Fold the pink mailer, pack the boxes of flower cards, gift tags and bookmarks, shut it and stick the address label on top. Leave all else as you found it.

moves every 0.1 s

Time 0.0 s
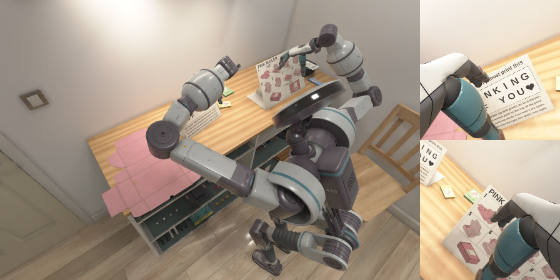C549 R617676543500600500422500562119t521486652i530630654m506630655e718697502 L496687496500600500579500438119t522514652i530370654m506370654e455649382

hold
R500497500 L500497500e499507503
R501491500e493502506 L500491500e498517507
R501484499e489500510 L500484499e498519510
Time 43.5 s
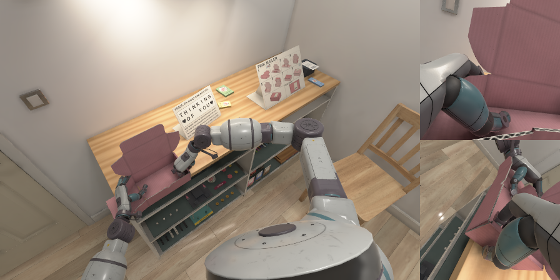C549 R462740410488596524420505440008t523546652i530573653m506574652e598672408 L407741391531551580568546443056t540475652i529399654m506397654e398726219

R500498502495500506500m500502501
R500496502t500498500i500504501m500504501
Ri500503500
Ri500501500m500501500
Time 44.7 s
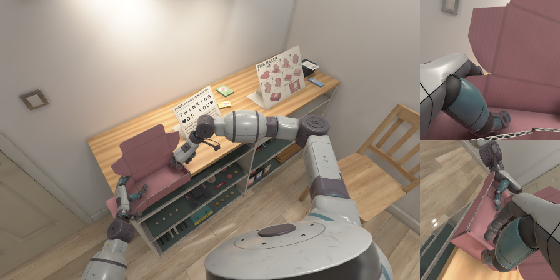C549 R463723410484596521420500440021t522537653i530578654m505579654e602667408 L407741391531551580568546443056t540475652i529399654m506397654e398726219

R499488501t500503500i500496500m500495500
Ri500495500m500495500
R499501502t500503500i500495500m500495500
R498504502t500503500i500495500m500495500
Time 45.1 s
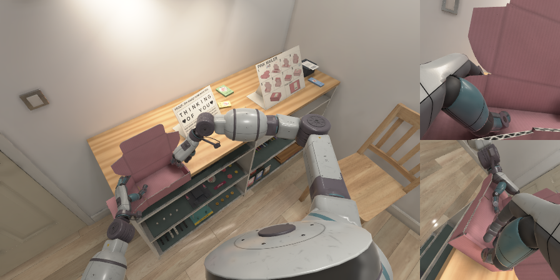C549 R463721410484597521420500440010t522541653i530572655m505572655e602666409 L407741391532551580568546443056t540475652i529399654m506397654e398726219

R498505502i500495500m500495500
R499508502t500503500i500495500m500495500
R499510501t500503501i500495500m500495500
R499512501t499503501i500496500m500496500
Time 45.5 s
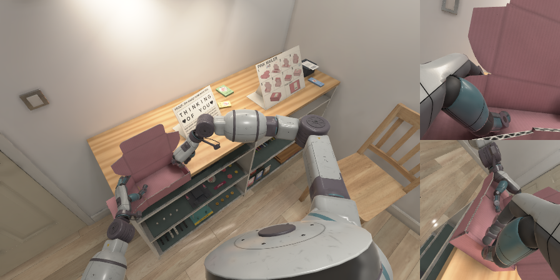C549 R462723410484597521420500440001t522545653i530567655m505566655e602667408 L407741391531551580568546443056t540475652i529399654m506397654e398726219

R499514501t499504500i500499500
R500517502t500506500e499501500
R501518503t501507498i500492498m501497499e499501500
R501520504e500505499
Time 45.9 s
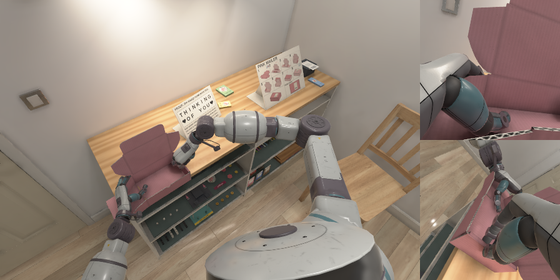C549 R462724409483596521420499440001t520546654i530569656m506566655e601667408 L407741391531551580568546444056t540474652i529399654m506397654e398726219

R500523504
Ri499492497
R501523504
hold
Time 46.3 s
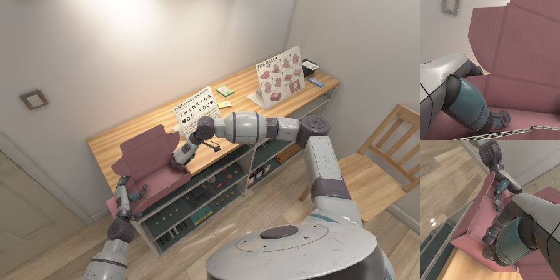C549 R462725409483596522420499440001t520546653i530568656m506566655e602667408 L407741391531551580568546444056t540474652i529399654m506397654e399726219

hold
hold
R500510503t501504499i500496498m500498499
R498498502t500500501i500499500m500499500
R493489501498500498500t500499500i499500500m500501500
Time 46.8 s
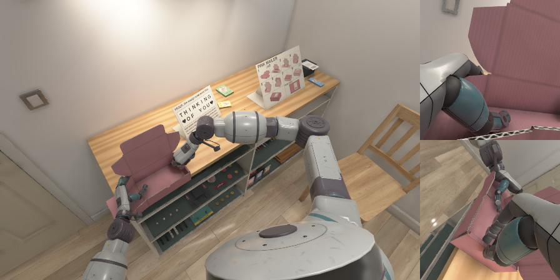C549 R462724409484596521420500440002t520545654i530570656m506566655e601667408 L407741391531551580568546444056t540474652i529399654m506397654e398726219

R487483500497500498500t500499500i500501500
R476492498494499496500t500497500i500504500m500505500e470495505
R465507497492499495500t501494500i500507499m500508500e458502505
R461523498492499495500t501492500i500508499m500510500e454511503
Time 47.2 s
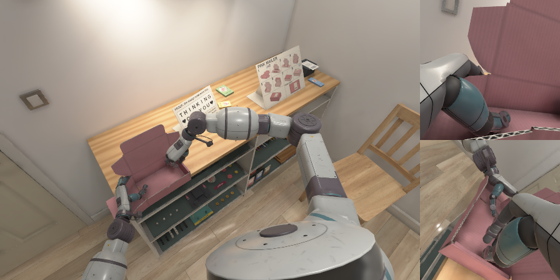C549 R454721408488598514420499440008t520542654i530572656m506570655e590666410 L407741391531551580568546443056t540474652i529399654m506397654e398726219

R464533500493499496500t501490500i500509499m500511500e456515501
R474539501496500497500t501491500i500509500m500509500
R483540502m500506500 L498511501
R491533502t500499500i500502500 L498501501
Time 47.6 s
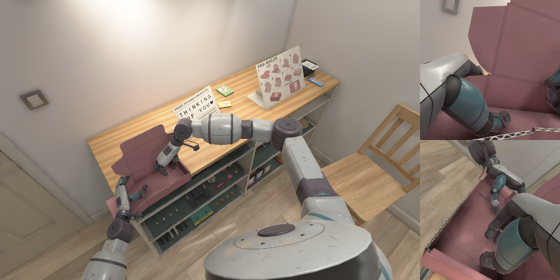C549 R443736407493599507421499439030t521532654i530583655m506582655e576673410 L407741391532552580568546443056t540475652i529399654m506397654e398726219

R496526502 L498490501
R498519502 L496483500498501502500
R500518500i500501500 L495481499496502500500
R501520500 L491486499493505498500
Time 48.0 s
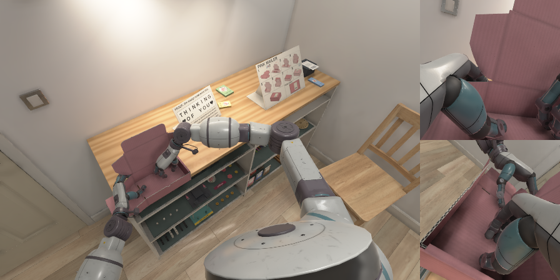C549 R441740407492599507420498440032t522530654i529581654m506583655e575676409 L406735391533553578569543442066t525486653i528402654m506397654e393719220

Rt500504499 L487492500489507495500t496500500i502495500e469445505
Rt500505499i501504502e500504499 L484495500487507493500e471442506
Rt500505499i501504502 L486497499488506493500t500498500i502495500
Rt500505499 L487498497489505495500i502496501
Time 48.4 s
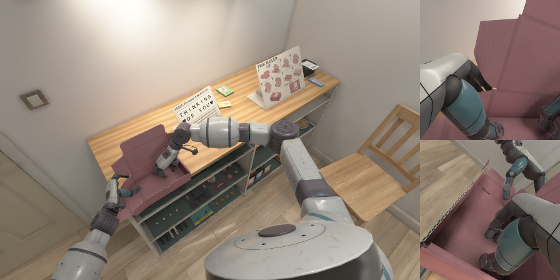C549 R441740408493599508420499440032t521530653i529581654m506583655e575675409 L402733390545559567567527431069t521487653i530398654m506397654e383699222

Ri501504501 L487501497490505495500i501499501e482448508
Rt500506499i501504501 L487501497490505494500e486452509
Ri501504501 L488503495491504494500i499501500e489455508
Ri501504501 L488503493492503494500e491458506
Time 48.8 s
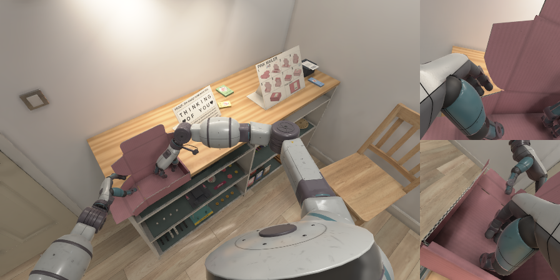C549 R441740408492599508420498440031t521531653i530582654m506583655e575675409 L398733387554563556564513424070t521487653i530396655m506397654e377680225

Rt500506499 L489506492492504495500e493464506
Rt500507499i501505501 L491505491493503495500e496472503
L500502485494502496500e498481493
L510501480e499489484
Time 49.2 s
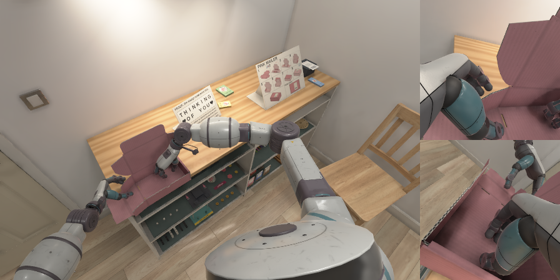C549 R441741408492599508420498440031t522531653i530583654m506583655e575675409 L396734381560564548562502421070t521487653i529397655m506397654e375668225

L521502482498501499500
Rt500507500i501504502 L528500492
L531501505
L532502515i501502499
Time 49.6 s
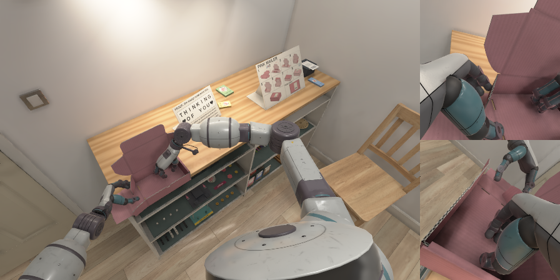C549 R441740408492599508420499440031t522532654i530582655m506583655e575676409 L406733376560564547561500421070t521487653i529396655m506397654e375670220

Rt500508499i502505502 L530503522
L526503524
Ri501506501 L520503523
L514502519e502507519
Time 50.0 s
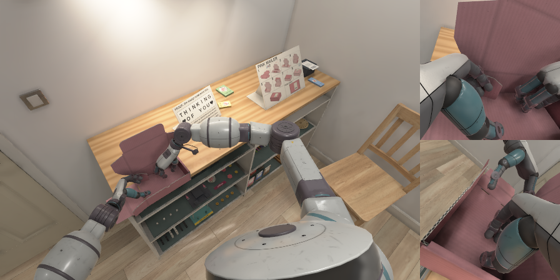C549 R441740408492599508420498440029t521533654i530582655m506583655e575676409 L417733384561564547561500421068t521487653i530398654m505399654e376678228

Rt500506498 L507503513i500499501
Ri501506501 Lm501497501
Lm501497501
Rt500502500i502507502 Lm501496501
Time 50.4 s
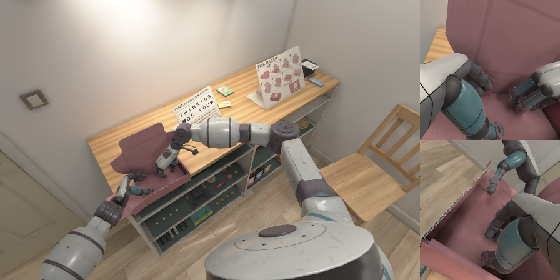C549 R441741408491599508420498440026t521536652i529582654m506583655e575676409 L419733387560564548562501422069t521487653i530397655m506398655e376679230

Rt500501500
hold
Rt501500500i502507502 Lm501497500
Rt501499500
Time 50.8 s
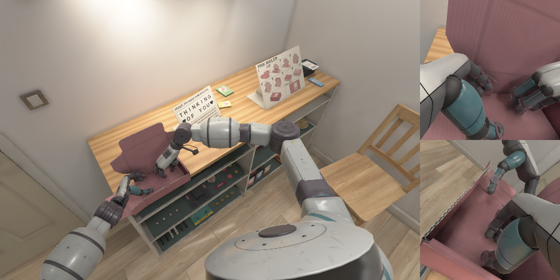C549 R441741408491599508420497440026t521536652i530582654m506583655e575676409 L419733387560564548562501422069t521487653i530397655m506398655e377679230

Rt501498501i502508502 L491502497m501496499
Rt501498501 L479502488
Rt501497501 L466502478t500501500i500499500m500495499
Rt501496501 L459502471
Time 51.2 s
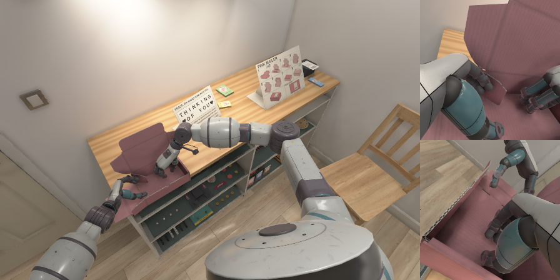C549 R441741408491599507420497440026t521537652i530583654m506583655e575676409 L410734380560564547561500421072t521487653i530397655m506393654e376675225

Rt501495501i502508502 L458501467500502500500m500501500
Rt501494501 L463501466500503500500e501486467
L471501467500503500500m500503501e504501465
Rt501493502 L483503467e506507464
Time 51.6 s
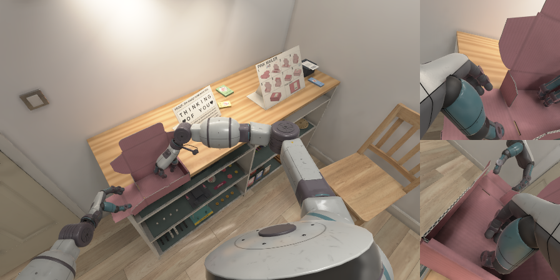C549 R441741408491599507420497440026t521536652i530582654m506583655e575676409 L397733366562564546559501419071t521488653i530396655m506395655e376669212

Ri502510503 L497501468500502500500e506502467
Rt501492502 L512502470501501501500e506497469
L522503480e503493482
Rt501492502i501512502 L528503498e500497498
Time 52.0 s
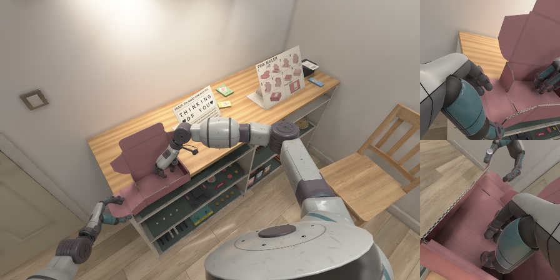C549 R441740408491599507420497440027t521535653i530581655m506583655e575676409 L402734355561564546558503419071t521488653i530396655m506396655e378668200

L524502515
Rt501491502 L513502524
Rt501490502i501512502 L499502528499500499500
Rt502489502i501512502 L489501531499500499500
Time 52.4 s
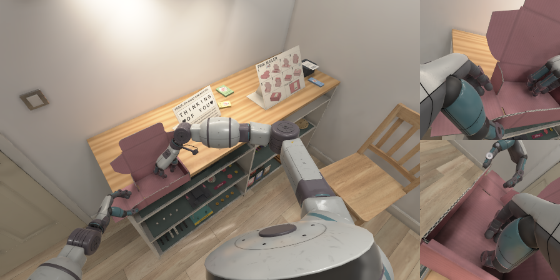C549 R441740408491599508420498440026t521536653i530582655m506583655e575676409 L406733364562564545558502419072t521488653i530396655m506396655e377670207

Rt502488501 L489500533499500499500
Ri502513502 L497500535e496500533
Rt502487501 L508501533499500500500
R503519500i502514502 L519501529
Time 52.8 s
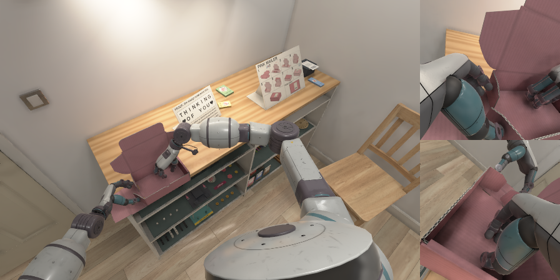C549 R441741408491599508420498440029t521533653i530581654m506583655e575676409 L407733377563564544557500418072t520488653i530396655m506396655e375670220

Ri501515502 L525502524
L528502520t502499500
R502519499500499499500t501491502i501510502 L527502517
Rt501500500i500501500m500499499 L524502514
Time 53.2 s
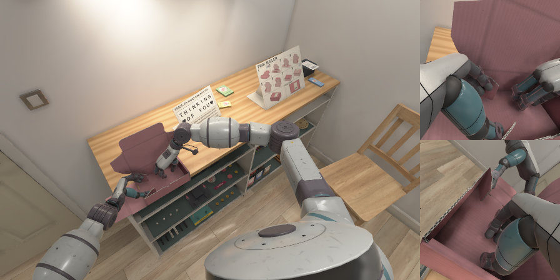C549 R441741408491599508420498439029t521533652i530582654m506583655e575676409 L418733384562565544557500418070t521487653i530396655m506396655e376676228

Rt501505500i500497500m500497499 L512502506
Rt501508499i500495499 L489502493t501501500e498491490
Rt501509498i500494499m500497499 L468500481m499499499
Rt501508499m500499500 L455499472500499499500
